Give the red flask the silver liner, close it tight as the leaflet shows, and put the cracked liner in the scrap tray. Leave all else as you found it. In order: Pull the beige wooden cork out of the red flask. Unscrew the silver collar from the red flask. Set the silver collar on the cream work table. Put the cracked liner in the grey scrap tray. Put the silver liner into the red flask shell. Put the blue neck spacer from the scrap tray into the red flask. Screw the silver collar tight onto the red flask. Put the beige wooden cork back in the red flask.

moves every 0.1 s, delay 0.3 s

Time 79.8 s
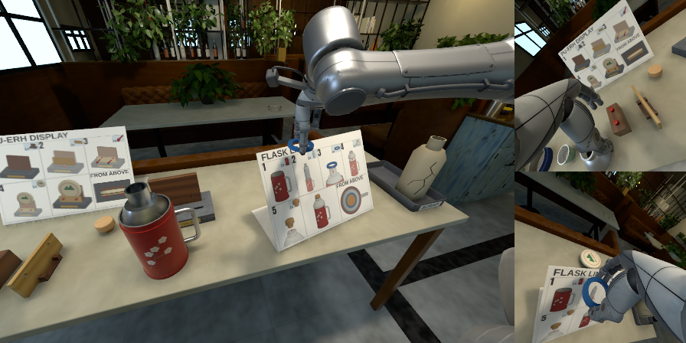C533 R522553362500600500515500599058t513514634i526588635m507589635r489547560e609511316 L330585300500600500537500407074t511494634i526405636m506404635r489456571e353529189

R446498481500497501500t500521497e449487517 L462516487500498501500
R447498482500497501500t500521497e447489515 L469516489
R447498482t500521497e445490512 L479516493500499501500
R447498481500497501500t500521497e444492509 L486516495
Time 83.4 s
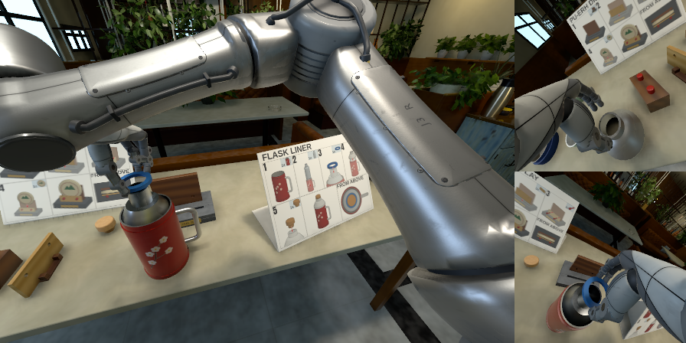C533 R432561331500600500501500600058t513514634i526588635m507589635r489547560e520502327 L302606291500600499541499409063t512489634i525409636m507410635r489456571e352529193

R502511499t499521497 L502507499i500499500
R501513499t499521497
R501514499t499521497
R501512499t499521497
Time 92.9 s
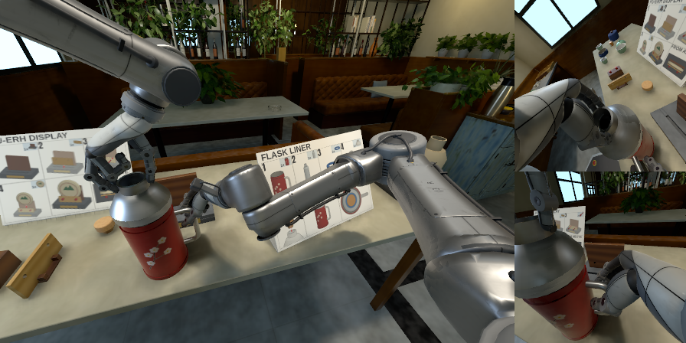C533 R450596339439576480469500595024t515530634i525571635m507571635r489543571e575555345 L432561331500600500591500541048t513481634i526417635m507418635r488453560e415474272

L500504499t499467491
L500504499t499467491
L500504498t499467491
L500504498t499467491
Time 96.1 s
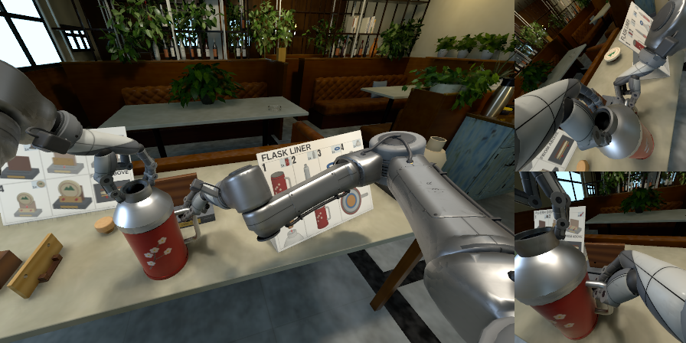C533 R450596339439577480469500595000t518548633i525556635m506550633r489543569e575555345 L431566331498600500454499411048t513481634i525417635m507417635r488453560e364497242

Rt503526487i496487494r500501497 L501501499499557499500t497468491m500517495
Rt503525487r500501497 L502501499499557500500t497468491
Rt503525487i496486493r500501497 L501500499499557500500t497468491e520519554
Rt503525487i497485493 L501500499498557501500t497468491
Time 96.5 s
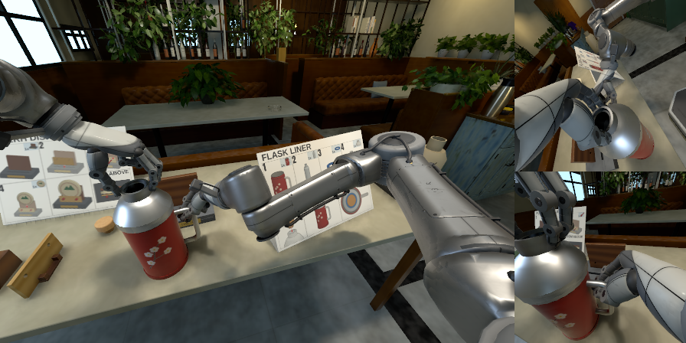C533 R450596339439576480469500595000t519550632i526557635m505548632r489544565e575555345 L431566331499600501407499464048t513481634i525417635m507417635r488453560e360510252

Rt503525487r500501498 L502500499498556501500t497468491e530513551
Rt503525487r500501499 L502501499499555501500t497467491e533508546
Rt503525487 L502500499499552501500t497467491e532503537
Rt503525487 L501500498499546501500t497467491
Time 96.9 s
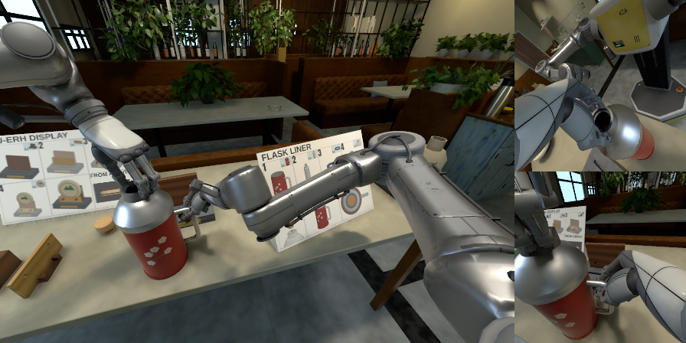C533 R450596339439576480469500595000t519550632i524558635m506547632r489545561e575555345 L431566331500600501410500543048t513481634i525417635m507417635r488453560e366518271

Rt503525487 L501500498499536501500t497467491
Rt503525487 L501500498500526501500t497467491e517497514
Rt503525487 L500500498500514501500t497467491
Rt503525487 Lt497466491
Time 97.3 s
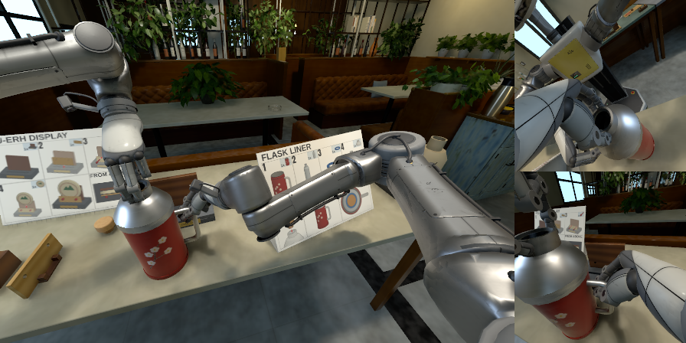C533 R450596339439576480469500595000t519550632i525558635m506547632r489546560e575555345 L432566331501600501461500592048t513482634i525418635m507418635r488453560e377520285

Rt503525487 L500500499t497466491i499517497m500515496
Rt503525487 Lt497466491
Rt503525487 Lt497476495i499512498m500511497
Rt503525487 Lt499493499i499503499m500503499
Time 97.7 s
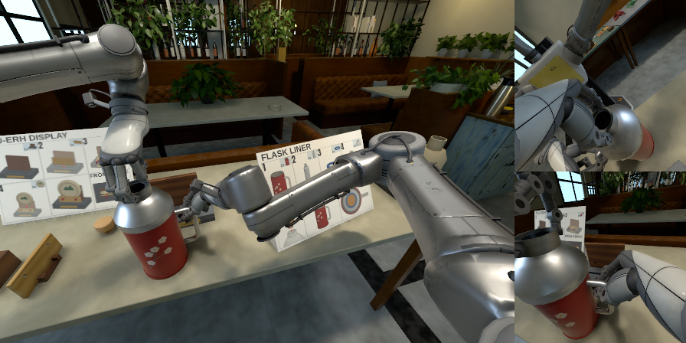C533 R450596339439576480469500595000t519550632i525558635m506547632r489546560e575555345 L432566331501600501483500599048t513482634i525418635m507418635r488453560e380519288

Rt503525487 L500499498t500501500i499500500m499500500
Rt503525487 L500498498i499499500m500499500
Rt503525487
Rt503525487 L500498498t500499500i500499500m501499500
Rt503525487 L500498498500498500500t500502500i500496500m500497500
Rt503525487 L501498498500491500500t499506500i500493500m500492500r500502504
Rt503525487 L501499499500482500500t499509499i500490500m500490500r501503507
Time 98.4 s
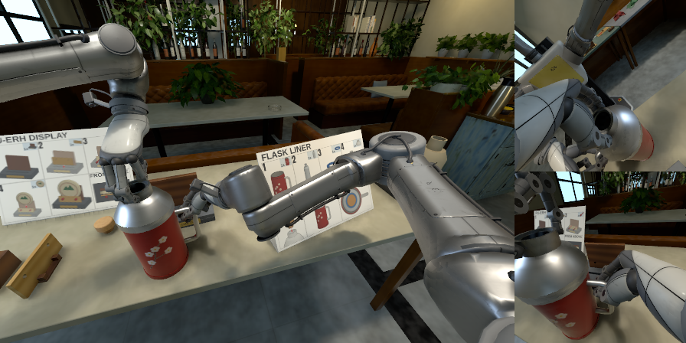C533 R450596339439576480469500595000t519551632i525558635m506547632r489546560e575555345 L432566331500600500483500599052t513485634i525417635m507417635r488453560e381519288

Rt503525487 L500499499500470500500t499509499i500489500m500490500r501503507e488497487
Rt503524487 L500499499500461500500t499505500i500494500r500501506
Rt503524487 L500499498500453500500r500500504e477493472
Rt503524487 L500499498500449499500r500500503
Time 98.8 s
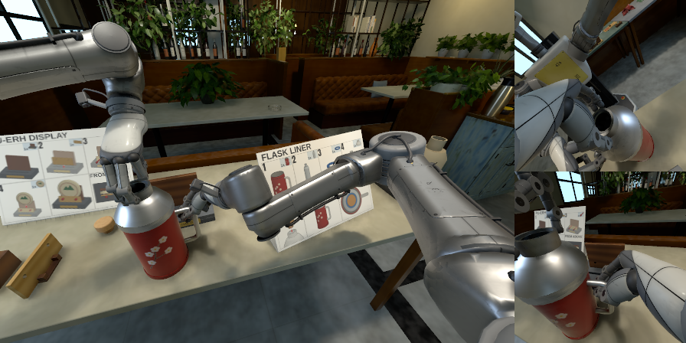C533 R450596339439576480469500595000t519551632i525558635m506547632r489546560e575555345 L432565331500600500471500596066t512491634i525409635m507409635r489455564e379519287

Rt503524487 L500498498501446499500t500499500e474490459
Rt503524487 L500499499501446499500
Rt503524487 L501498499501446499500e480487455
Rt503524487 L501499499501446499500
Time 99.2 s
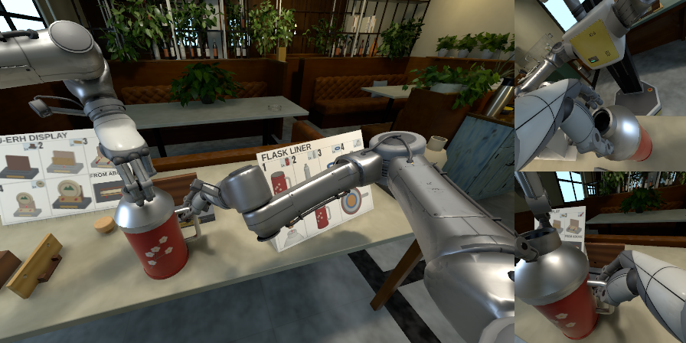C533 R450596339439576480469500595000t519551632i525558635m506547632r489546560e575555345 L432566331499600500420499560077t511496634i525403635m507403635r489456570e370516275

Rt503524487 L501498498501446499500e490480456
Rt503524487 L501499498502447500500
Rt503524487 L501498499502451500500e503476468
Rt503524487 L502499498502454500500e509475476
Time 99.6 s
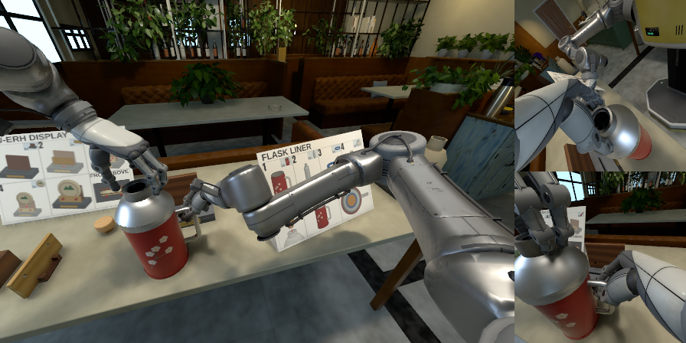C533 R450596339439576480469500595000t519551632i525559635m506547632r489546560e576555345 L432566331499600499401499487076t511495634i525403635m507403635r489456571e362510257

Rt503524487 L503499498502456500500
Rt503524487 L503499498502456500500
Rt503524487 L502499499501454500500
Rt503524487 L502499499501451500500e519481516
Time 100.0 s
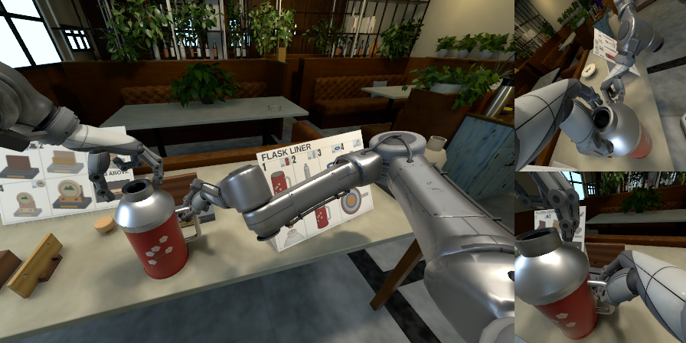C533 R450596339439576480469500595000t519551632i525559635m506547631r489546560e576555345 L431566331499600498434498425076t511495634i525403635m507403635r489456571e363500243

Rt503524487 L502499499501448501500
Rt503524487 L502499500501446502500
Rt503524487 L502499500500446502500e548469534
Rt503524487 L502499500500446502500
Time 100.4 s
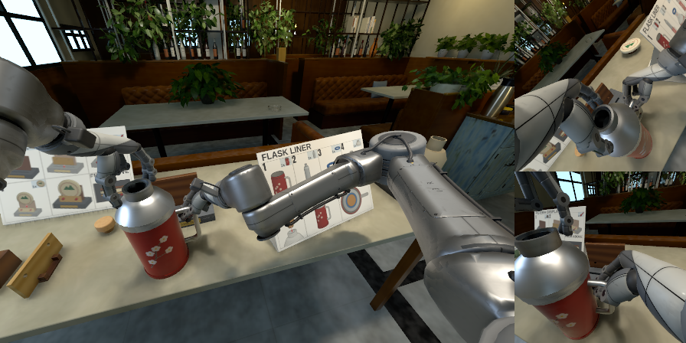C533 R450596339439576480469500595000t519551632i525559635m506547631r489546560e576555345 L432566331501600498494499400076t511495634i525403635m507403635r489456571e368493244

Rt503524487 L502498499500448502500e557473532
Rt503524487m499493496 L502498499500452502500
Rt503524487 L501498499500458502500
Rt503524487 L501499499499468502500
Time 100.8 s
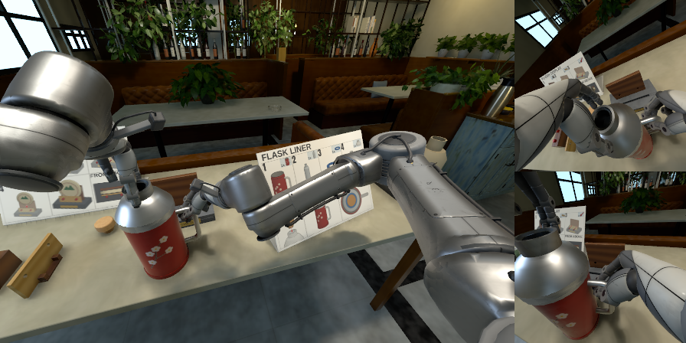C533 R450596339439576480469500595000t519551632i525559635m506547631r489546560e575555345 L431566331502600499565498424076t511495634i525403635m507403635r489456571e385482256

Rt503525487 L501499499499478501500
Rt504525487i497484493 L501499498500489501500
Rt504525487 L500499498
Rt503523488i496485494
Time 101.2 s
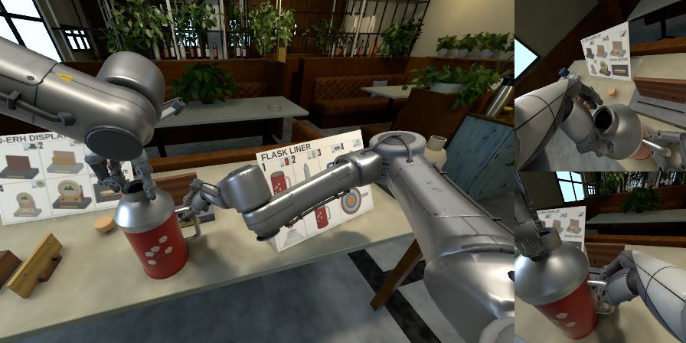C533 R450596339439576480469500595000t519551632i525559635m507546632r489546560e575555345 L431566331501600500597499474076t511495634i525403635m507403635r489456571e401476265

Rt504523488
Rt503522489 Lt500497500i500503500m500503500
Rt502514494i498489496m499497499r500501499 L500499501t501495500i500505500m500505500
Rt502510496i499491497m499499500 Lt501495500i500505500m500505500
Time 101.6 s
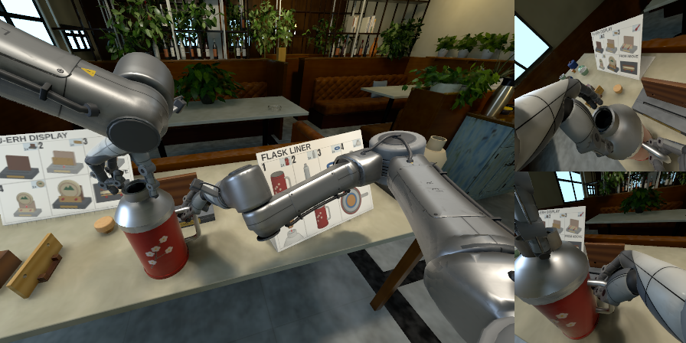C533 R450596339439576480469500595000t519551632i526558635m507547632r489546560e575555345 L432566331500600500599500484076t511495634i525403635m507403635r489456571e404475267

Rt503513494i498489496m499498499 Lt501495500i500505500m500505500
Rt503517492i497488495m499496498r500500501 Lt501495500i500505500m500505500
Rt504520490i497486494m500495496 Lt501495500i500505500m500505500
Rt504523488i497485493m500494496 Lt501496500i500505500m500505500
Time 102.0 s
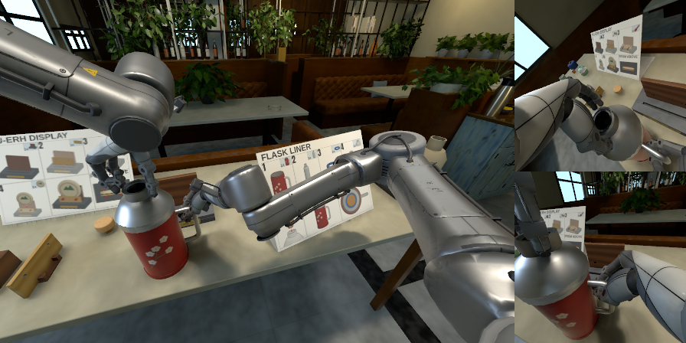C533 R450596339439576480469500595000t519551632i526559636m506547632r489547559e575555345 L432566331500600500599500483067t512491634i525408635m507408635r489456571e404475267

Rt504526487i496483493m501493496 Lt501496500i500505500m500505500
Rt504526486i496484493 Lt500501500i500505500m500505500
Rt504521489i496485494m500494496 L500499499i500505500m500505500
Rt504523487i497482492m499492495 Li501500500m500505500
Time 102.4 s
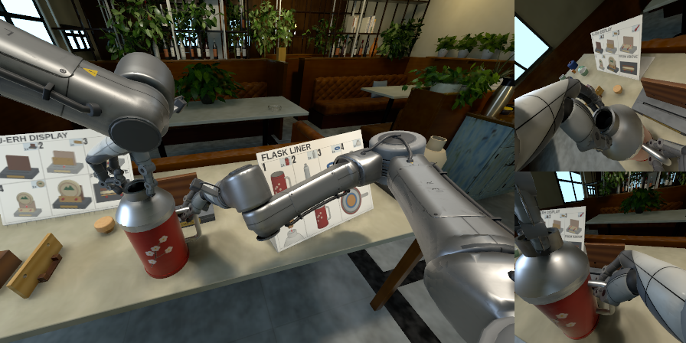C533 R450596339439577481469500595000t519551632i526558635m504547632r489547560e575555345 L432566331500600500599500483056t513486634i525414635m507414635r489456571e404475267

Rt504524487 Li500499500m500505500
Rt504523487 Lt500495500i500502500m500501500
Rt504523487 Lt501482498i499509499m500507498r500500498
Rt504524487i494484493 Lt502470495i499515498m500513496r500500497
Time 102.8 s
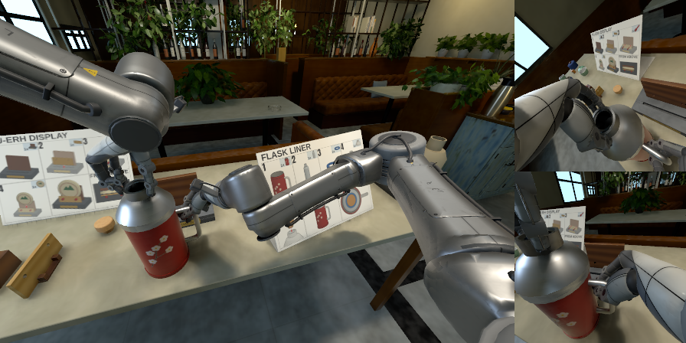C533 R450596339439577480469500595000t519552632i526559636m506546632r489547560e575555345 L431566331500600500599500483052t512487634i526418635m507420635r489456571e404475267

Rt504523488 Lt503467492i498517496m499516494r500500497
Rt504522489 L500499499500503500500t503466492i498518496m499518494r500500497
Rt503516493i496487495m499495498 L501499499500511500500t503466492i498519496r500500497e494501497
Rt503519491i496485494m499494497 L500499499500522500500t503466492r500500497
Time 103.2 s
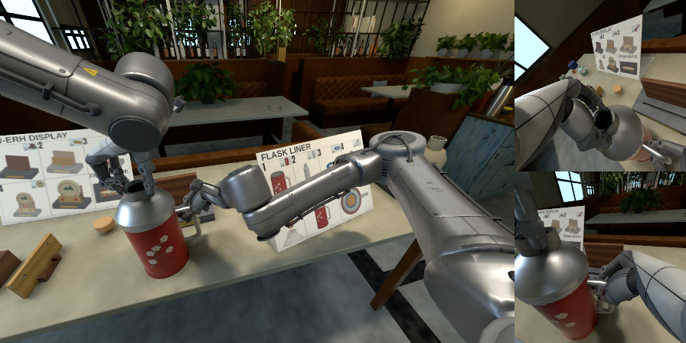C533 R450596339439577481470500595000t519553631i527558636m506546632r489547560e575555345 L431566331500600500599500483048t513484634i526419635m507420635r489456569e404475267

Rt504523488i496483493m499493496 L500500499500533500500t503466491r500499497
Rt504525486i496482492m499493495 L500500499500542500500t502466491r500499497
Rt504525487 L500500498500549499500t502466491r500499497e450520475
Rt504524487 L500500498500553499500t502467492
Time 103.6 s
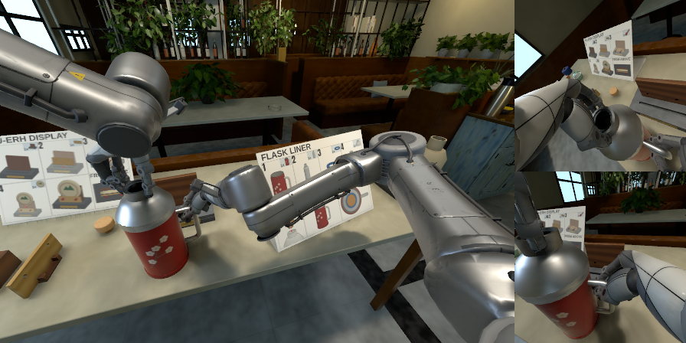C533 R450596339439576480469500595000t519552632i526559636m506545632r489547560e575555345 L431566331500600500595500468047t513483634i526419636m506421635r489456565e401476265

Rt504524487 L501500497501555499500t502467492r500499498
Rt504524487 L501500497501556499500t502467492e452533468
Rt504524487 L500500497500556499500t502467491r500498499
Rt504524487 L500500498500554499500t502467491
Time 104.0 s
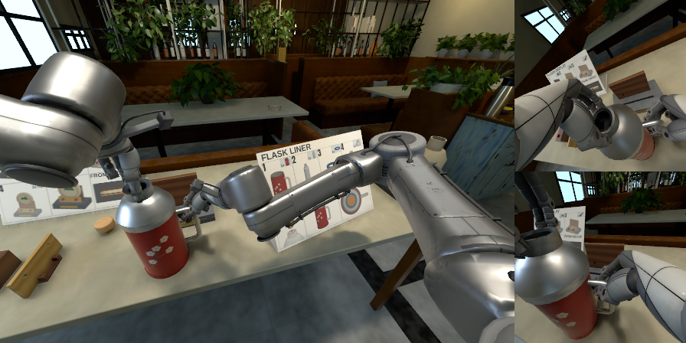C533 R450596339439577481469500595000t519552632i526559636m506545631r489547560e575555345 L432566332499600499556499417047t513483634i526419636m506421635r489455562e382483255

Rt504524487 L500500499500550499500t502467491
Rt504524487 L500500499500547499500t502467491
Rt504524487 L500500499499547499500t501467492e486527511
Rt504524487 L500500499499547500500t501467492e483540524
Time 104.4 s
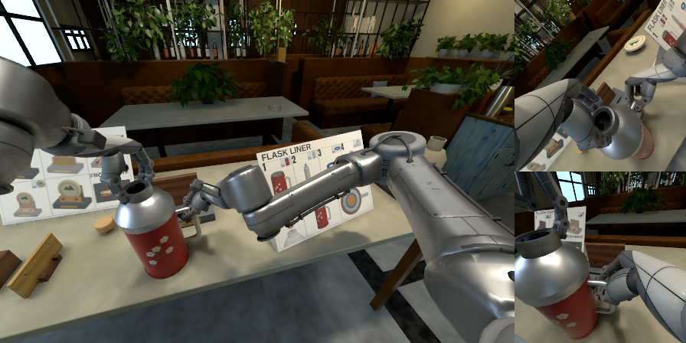C533 R450596339439576480469500595000t519552632i526559636m506546631r489547560e575555345 L432566332499600500481499402047t513483634i526419636m506421635r489453560e367494244

Rt504524487 L500501498499550500500t501467492
Rt504524487 L500500498499553499500t501467491
Rt504524487 L501500498498555499500t501467491
Rt504524487 L501501498498556500500t501467491e514521550
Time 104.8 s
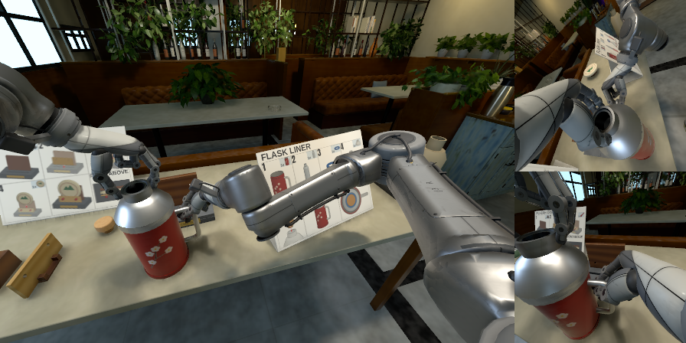C533 R450596339439576481469499595000t519553632i526559636m506546631r489547560e575555345 L431566332499600501424499435047t513483634i526419636m506421635r489453560e361505246

Rt504524487 L500501498499553501500t501467492
Rt504524487 L500500498499549501500t501467492
Rt504524487 L500500498498540501500t501467491e521510538
Rt504524487 L500500498498531501500t501467491
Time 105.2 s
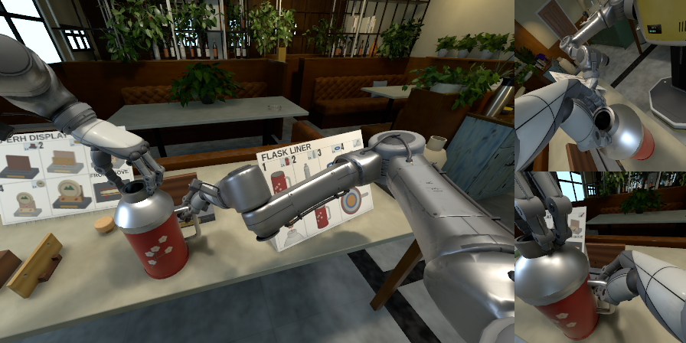C533 R450596339439577481469499595000t519553632i526559636m506546631r489547560e575555345 L432566332500600501400500505047t513483634i526419636m506420635r489453560e362515262

Rt504524487 L499500498499525501500t500467491
Rt504524487 L499500498500524501500t500467491m501518494
Rt504524487 L499500498500524501500t500467491e516502519
Rt504524487 L499500499500525502500t500467491e518497517
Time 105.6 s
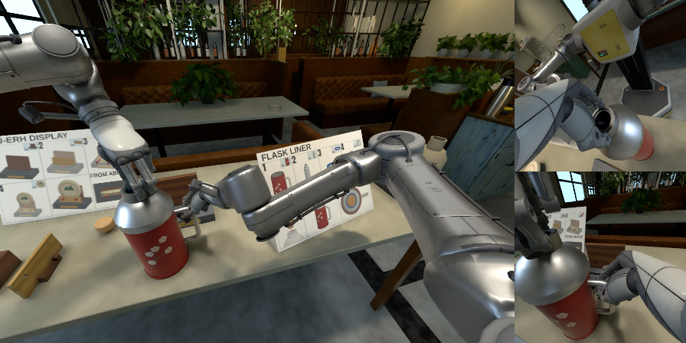C533 R450596339439577481469499595000t519553632i526559636m506546631r489547560e575555345 L432567331501600501419501559047t513483634i526419636m506421635r489453560e369519276

Rt504524487 L499500499500525502500t500467492
Rt504524487 L499500499500524501500t500466492
Rt504524487 L499500498500524501500t500466492e514503515
Rt504524487 L499500498500525501500t500466492
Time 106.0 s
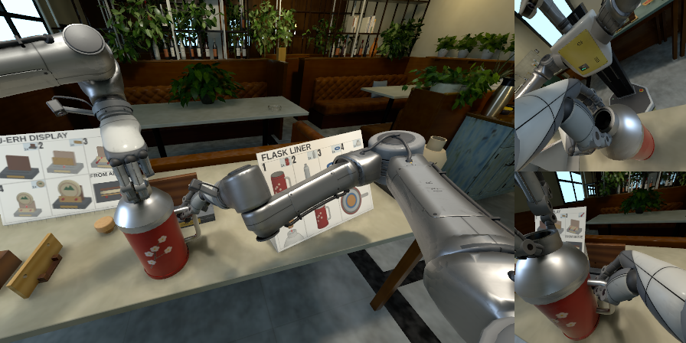C533 R450596339439577481469499595000t519553632i526559636m506546631r489547560e575555345 L432567331501600501444500583047t513483634i526419636m507421635r489453560e374520283

Rt504524487 L499500499500520501500t500466492m499517495
Rt504524487 Lt500465491m500516495
Rt504524487 Lt500465491
Rt504524487 Lt500465491
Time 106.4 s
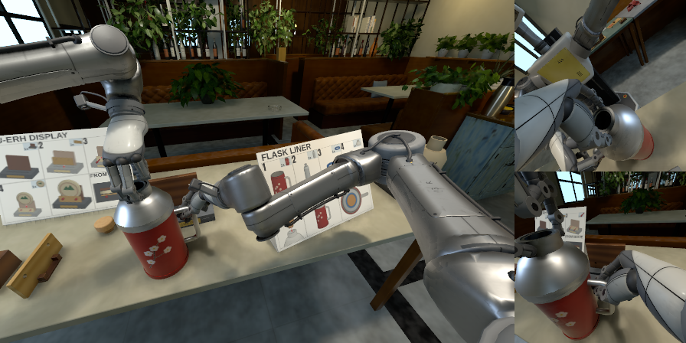C533 R450596339439577481469500595000t519553632i526559636m506545631r489547560e575555345 L432566331501600500475500597048t513484634i526420636m507422635r489453560e379521288

Rt504524487 Lt500467492i499517496m500515495
Rt504524487 L500500498t500483498i499508499m500507498
Rt504524487 Lt500500499i500500501m500500501
Rt504524487 L499499498t500501500i500499500m500499500
Rt504524487 L499498499
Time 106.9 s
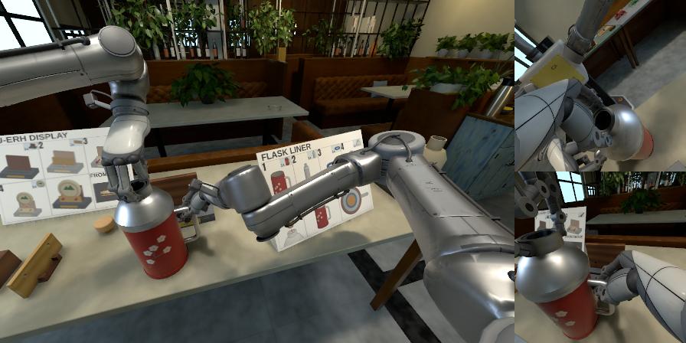C533 R450596339439577481469499595000t519553632i526559636m506545631r489547560e575555345 L432566332501600500482500598048t513484634i525420636m507422635r489453560e380521289

Rt504524487 Lt500499500i500499499m500500499
Rt504524487 Lt500501500i500498500m500500499
Rt504524487 L500495498t499504500i500495500m501496500r500501501
Rt504524487 L500491498t499505500i500493500m501490500r500502505e504493501
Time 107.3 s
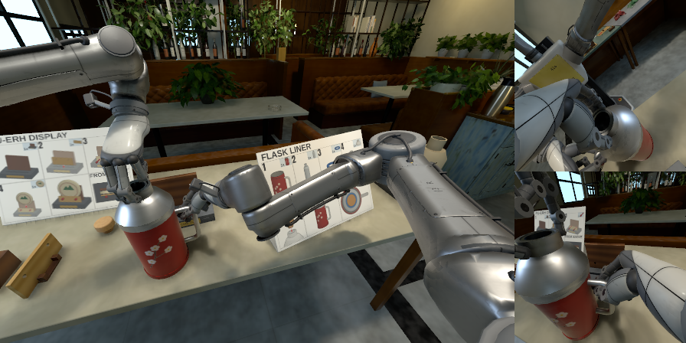C533 R450596339439577481469500595000t519553632i526559636m506546631r489547560e575555345 L432566331501600500483500599052t512487634i525419636m506419636r489453560e380521289

Rt504524487 L501486499t499506500i500491500m501486499r500503507e507485499
Rt504524487 L501481499t499506500i500490500m500487499r500503507e510479498
Rt504524487 L501482499t499506500i500491500m500492500r500501505e510481498
Rt504524487 L500486499t499503500r500500504e508486498
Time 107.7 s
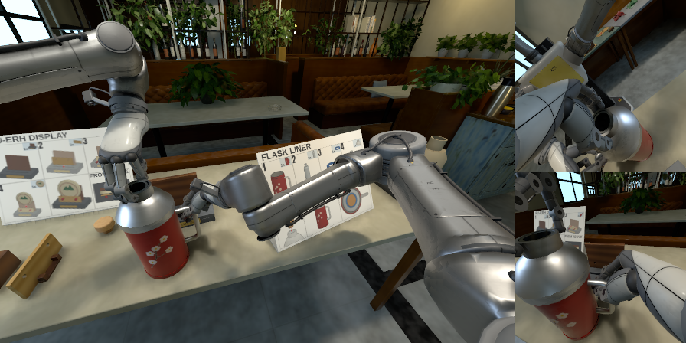C533 R450596339439577480469500595000t519553632i526559636m506546631r489547560e575555345 L431565331500600500483500599061t512490634i525413636m507414636r489454562e381520289

Rt504524487 L500493499500497500500e504492499
Rt504524487 L500497498500493500500
Rt504524487 L500499498500486500500m500501500
Rt504524487 L500499498500480500500
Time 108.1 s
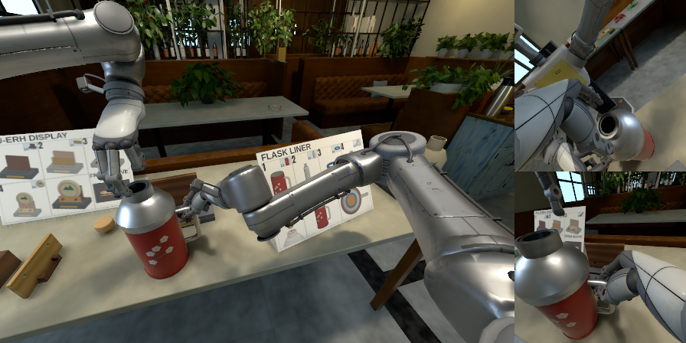C533 R450596339439576480469500595000t519553632i526559636m506546631r489547560e575555345 L432558331500600500483500599080t511497634i525402636m507401635r489456570e383512287

Rt504524487 L500499499500480500500
Rt504524487 L500499499500484500500
Rt504524487 L501499499500490500500
Rt504524487
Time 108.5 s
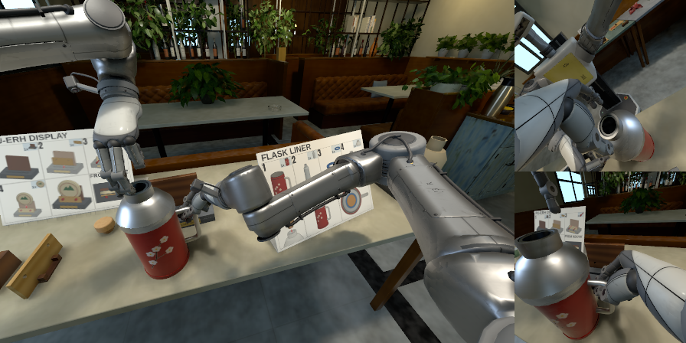C533 R450596339439576480469500595000t519553632i526559636m506546631r489547560e575555345 L432558331500600500466500594080t511497634i525402636m507401635r489456571e381510284

Rt504524487 Le502498500
Rt504524487
Rt504524487
Rt504524487
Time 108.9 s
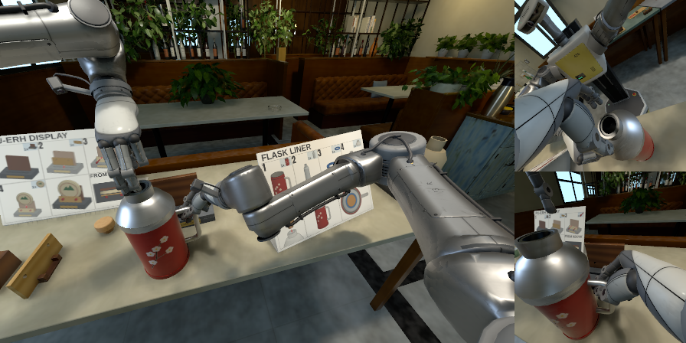C533 R450596339439576480469500595000t519553632i526559636m506546631r489547560e575555345 L432558331500600500451500587080t511497634i525402636m507401635r489456571e379510282

Rt504524487 Lt500502500i500496499m500499500
Rt504524487 Lt498513499i500484495m500490498r500500508
Rt504524487 Lt496526493i500472488m500476491r498487532
Rt504524487 Lt496533486i499466482m500468485r496446549
Rt504524487 Lt497528484i499477486m499472484r496409529
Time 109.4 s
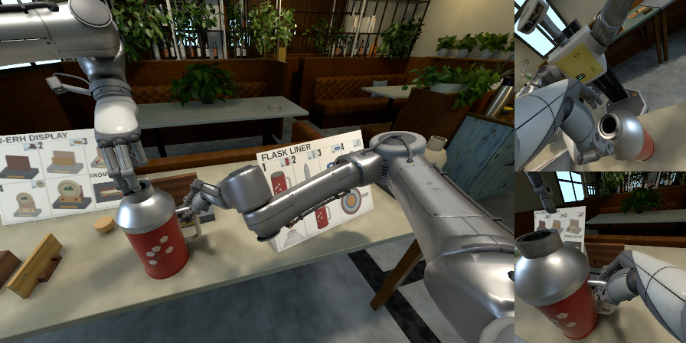C533 R450596339439576480469500595000t519553632i526559636m506546631r489547560e575555345 L432558331500600500451500587081t511497634i525401635m507401635r489456571e380509282

Rt505523487i496484493 Lt498516488i500485488m499479485r500419502
Lr504460489
Rt505522487i496485493 Li500496496r503485492
Rt505521487 Lr501493496
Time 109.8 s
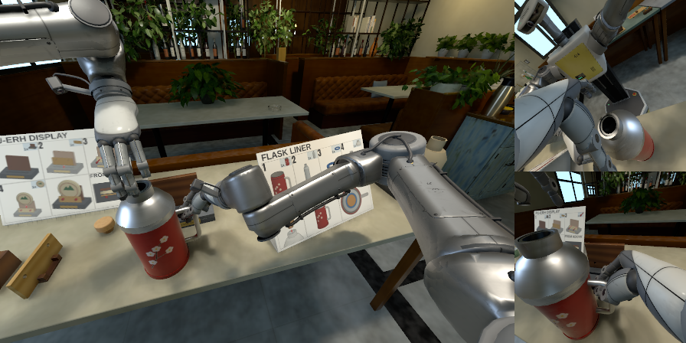C533 R450596339439576480469500595000t519553632i526559636m506546631r489547560e575555345 L432558331500600500451500587104t507525626i525365618m507368621r485404623e380509282

Rm499493496 Lt500503496r500495497
Rt503515492i497488495m499496498
Rt503514494i497489496m499497499 L500501498t500498500i500503503m500503503r500504504
L500504498t501494504i500506507m500507507r500508507
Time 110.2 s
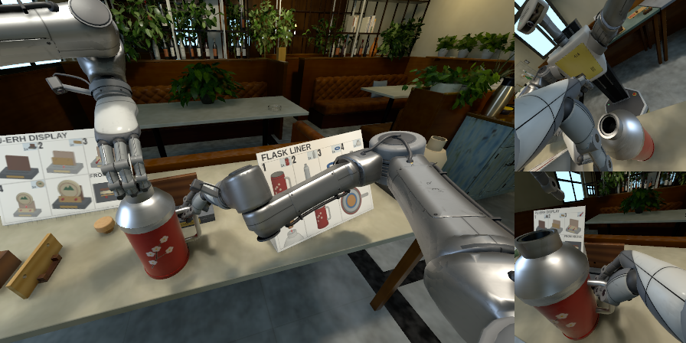C533 R450596339439577481469500595000t519553631i527559635m506546631r489547560e575555345 L432558331500600500451500587104t506538616i525358612m506357612r488358610e380509282

Rt504520491i497490496m502495496 L499509497t501493507i500509509m500510509r500511510
Rt505523488i496488495m502493495 L498515497t501490508i500511509m500511509r500511509
Rt504525487i495484493m501491494 L497519497t501491506i500507505m500505504r500505504
Rt503517492i496486494m500493496 L498520497t500496503i500506504m500504504r500505504
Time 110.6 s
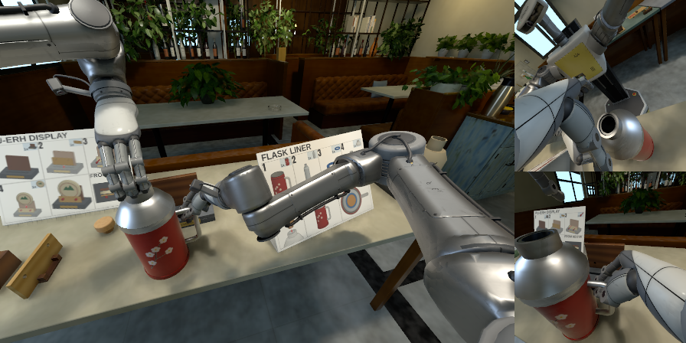C533 R450596339439577481469500595000t519550632i526557635m503547633r489547560e575555345 L431559331500600500451500587104t506536617i525361615m506360615r488361613e379510282

L499520498i500503503m500504504e497509502
Rt504520490i496484493m500492495 L500521498m500504503r500502502e498508503
Rt504523488i496483492m500491494 L501521498t500499500i500501501
Rt504523488 L501520499t500499500
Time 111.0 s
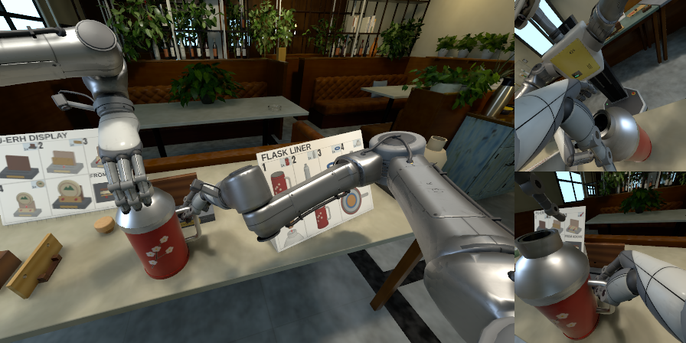C533 R450596339439576480469500595000t519553631i526559636m505547632r489547560e575555345 L430566330500600500451500587104t507526625i525371624m506370624r489371621e377513282

Rt504523488 L501520499t499499500i500503501m500501500
Rt503517492i496486494m500494496 L500519499i501500500m501500500
Rt503517492 L500515498i500499500
Rt503516493i495487495 L501510498m500499500
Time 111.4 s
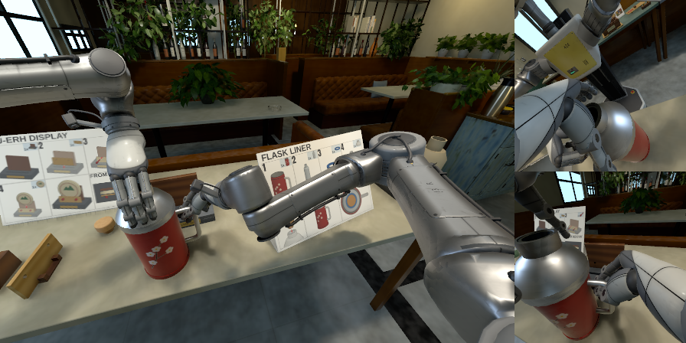C533 R450596339439577481469500595000t519553631i527559636m506546632r489547560e575555345 L430575330500600500451500587104t507525626i525373626m506373627r489373623e376517283

Rm501494497 L501505498
Rt503519491i496486494m501493496 L500502499
Rt504523488i497484493m501492495
Rt504525487i497483493m501491494
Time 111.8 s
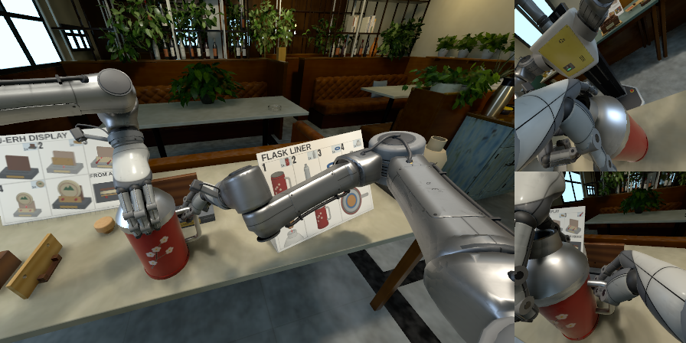C533 R450596339439577481470500595000t519552632i526558635m505547632r489547560e575555345 L430582330500600500451500587104t507524626i525373626m507373627r489373623e375521283

Rt503521489i496484493 L501499499
Rt502515493i495487494m499494496
Rt503518491i495486494m499492495
Rt502514494i496488495m499495497 L501498498
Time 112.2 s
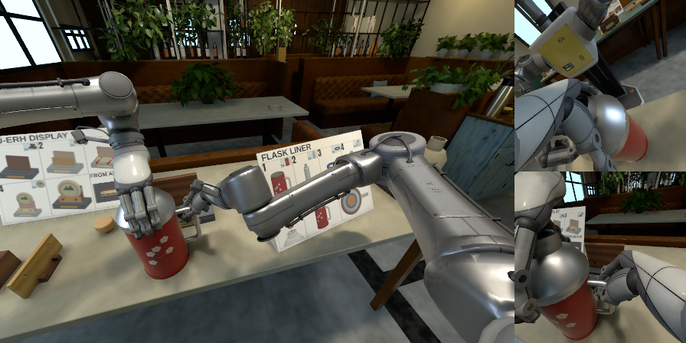C533 R450596339439576481470500595000t519553631i527559636m506547632r489547560e575555345 L430583330500600500451500587104t507524626i525373626m506373627r489373623e375521284

Rt502514494 Le503498502
Rt503517492i496486494m500494497 L501499499
Rt503521489i497484493m501493495
Rt504524487i497483492m500491494
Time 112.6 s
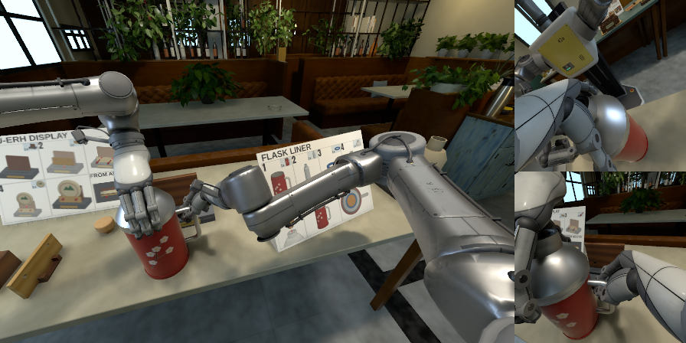C533 R450596339439576480469500595000t519553632i526559636m506546631r489547560e575555345 L430583330500600500451500587104t507524626i525373626m506373627r489373623e375521284

Rt503523488 Lt500499500i500503502m500502501r500502501
Rt502516492i496486494m500494496 Lt501496501i500507504m500505503r500506504
Rt502516492 Lt501495501i500507504m500505503
Rt502515493m499495497 Lt501495502i500506504m500505504r500505503
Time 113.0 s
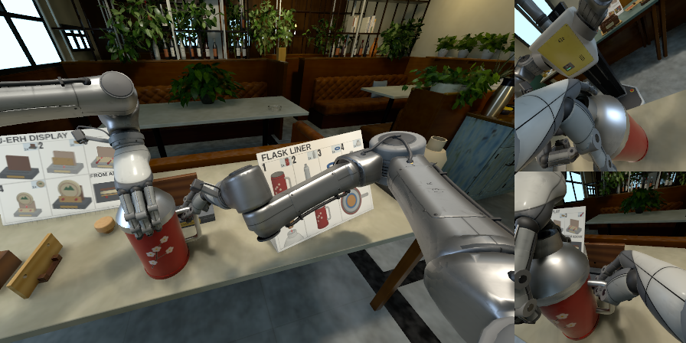C533 R450596339439577481469500595000t519553631i527559636m505546631r489547560e575555345 L431583330500600500451500587104t507524626i525373626m506373627r489373623e375520284

Rt502516492 Lt500496502i500505503m500504503r500505503
Rt503519491i495484494m499493496 Lt500496502i500506503m500505503r500505503
Rt502514494i496487495m499497499 Lt500497502i500506503m500505503r500505503
Rt502514494 Lt500501500i500501501m500505503r500505503
